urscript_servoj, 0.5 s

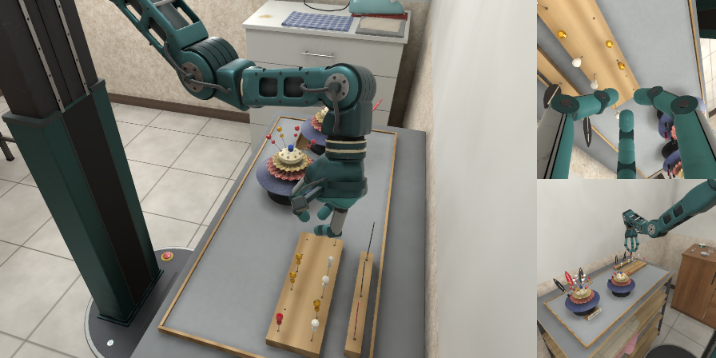R joints 16 45 59 -23 -89 -145, 565 -179 182, -26 11 -96, -51 83 23, 21, tips 0 -20 152, 16 9 152, -16 9 152. Torso joints 792. Base. Camera 638 -674 675, -24 74 -63, 95 30 -1
servoj([0.2814, 0.7849, 1.0371, -0.3990, -1.5470, -2.5268])
rq_move(218)
set_thumb([0.000, -0.020, 0.152])
set_index([0.016, 0.009, 0.152])
set_middle([-0.016, 0.009, 0.152])
set_torso([0.792])
set_base([0.000, 0.000, 0.0000])

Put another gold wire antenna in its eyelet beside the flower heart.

servoj([0.3807, 0.7131, 0.8607, -0.4392, -1.2532, -2.4022])
set_middle([-0.016, 0.010, 0.152])
set_base([0.000, 0.000, 0.0001])
